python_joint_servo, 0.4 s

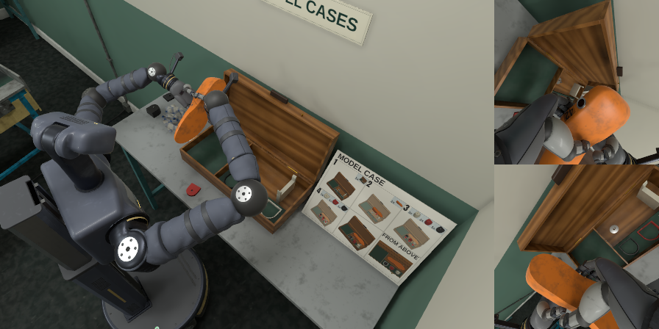R joints 114 22 -89 94 110 -59 143, 502 122 339, -9 94 -34, 48 -26 -84, 84, tips 15 -2 124, 21 96 126, 4 97 125, -12 97 122, -28 97 106. L joints 54 66 -36 111 126 -53 110, 501 153 327, 0 -97 26, -50 23 84, 53, tips 16 -14 124, 21 -81 125, 3 -82 125, -12 -81 121, -28 -76 109. Torso joints 605. Base. Camera 114 -636 1122, 36 47 -81, 80 -60 0
right.servo_j([1.995, 0.378, -1.550, 1.646, 1.917, -1.031, 2.502])
right.gripper.move(0.084)
right.move_thumb(0.015, -0.002, 0.124)
right.move_index(0.021, 0.096, 0.126)
right.move_middle(0.004, 0.097, 0.125)
right.move_ring(-0.012, 0.097, 0.122)
right.move_little(-0.028, 0.097, 0.106)
left.servo_j([0.948, 1.145, -0.628, 1.946, 2.194, -0.926, 1.920])
left.gripper.move(0.053)
left.move_thumb(0.016, -0.014, 0.124)
left.move_index(0.021, -0.081, 0.125)
left.move_middle(0.003, -0.082, 0.125)
left.move_ring(-0.012, -0.081, 0.121)
left.move_little(-0.028, -0.076, 0.109)
torso.move(0.605)
base.move(0.000, 0.000, 0.000)

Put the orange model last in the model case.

right.servo_j([1.995, 0.380, -1.550, 1.649, 1.917, -1.030, 2.504])
right.gripper.move(0.076)
right.move_thumb(0.015, 0.003, 0.124)
right.move_index(0.021, 0.093, 0.126)
right.move_middle(0.004, 0.092, 0.125)
right.move_ring(-0.012, 0.092, 0.122)
right.move_little(-0.028, 0.095, 0.107)
left.servo_j([0.950, 1.145, -0.628, 1.948, 2.196, -0.924, 1.924])
left.gripper.move(0.038)
left.move_thumb(0.022, -0.066, 0.103)
left.move_index(0.021, -0.048, 0.116)
left.move_middle(0.003, -0.066, 0.121)
left.move_ring(-0.012, -0.075, 0.120)
